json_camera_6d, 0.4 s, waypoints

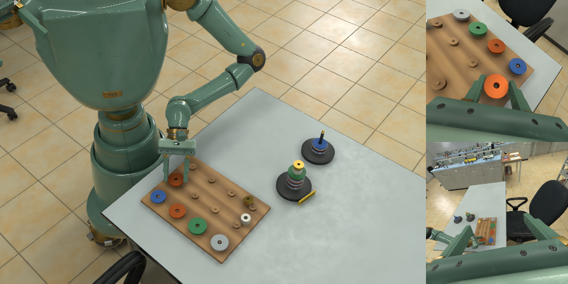R -394 -197 884, 74 67 5, -51 62 -60, 110. L -115 111 1338, -5 100 3, -100 -5 4, 49. Base. Camera 1106, 0 -67 -74
{"right": {"position": [-0.394, -0.197, 0.884], "rotation": [0.433, -0.423, -0.796, -0.508, 0.615, -0.603], "gripper": 0.110}, "left": {"position": [-0.115, 0.111, 1.338], "rotation": [-0.038, 0.027, -0.999, -0.998, -0.048, 0.036], "gripper": 0.049}, "base": [0.000, 0.000, 0.000]}

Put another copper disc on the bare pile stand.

{"right": {"position": [-0.394, -0.197, 0.884], "rotation": [0.433, -0.423, -0.796, -0.508, 0.615, -0.603], "gripper": 0.110}, "left": {"position": [-0.071, 0.078, 1.313], "rotation": [0.041, 0.029, -0.999, -0.999, 0.036, -0.040], "gripper": 0.039}, "base": [0.000, 0.000, 0.000]}
